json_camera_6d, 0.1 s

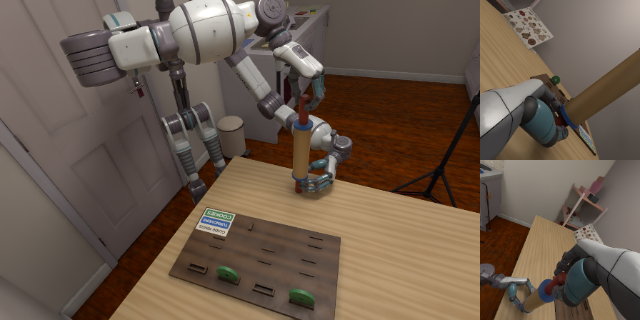R 191 -176 757, 12 74 66, 68 43 -60, 21, tips 22 38 152, 33 78 154, 8 80 154. L 236 73 973, -96 29 -2, -20 -62 76, 23, tips 22 -36 153, 30 -79 155, 6 -80 155. Base. Camera 773, -11 -76 -64
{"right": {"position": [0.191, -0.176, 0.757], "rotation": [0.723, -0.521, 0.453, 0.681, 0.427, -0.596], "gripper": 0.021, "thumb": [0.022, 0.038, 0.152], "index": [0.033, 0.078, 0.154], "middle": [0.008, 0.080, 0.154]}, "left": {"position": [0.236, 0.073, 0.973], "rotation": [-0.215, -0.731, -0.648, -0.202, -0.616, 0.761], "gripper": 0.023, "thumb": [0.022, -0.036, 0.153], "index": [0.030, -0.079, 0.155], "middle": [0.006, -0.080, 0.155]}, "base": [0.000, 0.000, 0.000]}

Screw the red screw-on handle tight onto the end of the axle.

{"right": {"position": [0.193, -0.175, 0.758], "rotation": [0.954, -0.264, 0.139, 0.276, 0.608, -0.744], "gripper": 0.006, "thumb": [0.024, 0.056, 0.147], "index": [0.032, 0.070, 0.152], "middle": [0.008, 0.071, 0.151]}, "left": {"position": [0.237, 0.074, 0.974], "rotation": [-0.215, -0.729, -0.650, -0.203, -0.618, 0.760], "gripper": 0.008, "thumb": [0.025, -0.072, 0.139], "index": [0.029, -0.056, 0.146], "middle": [0.007, -0.068, 0.150]}, "base": [0.000, 0.000, 0.000]}
